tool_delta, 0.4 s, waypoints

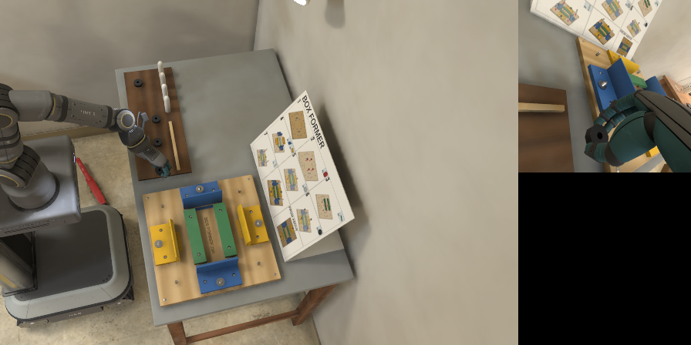R -183 1308 705, 0 100 1, 84 0 -55, 22, tips 13 21 104, 20 55 105, 5 56 105. Base. Camera 1375, 8 88 47, 100 -9 0

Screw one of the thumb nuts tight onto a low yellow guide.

R402580474499499500485t501509498i499496499m500494499 B500500500
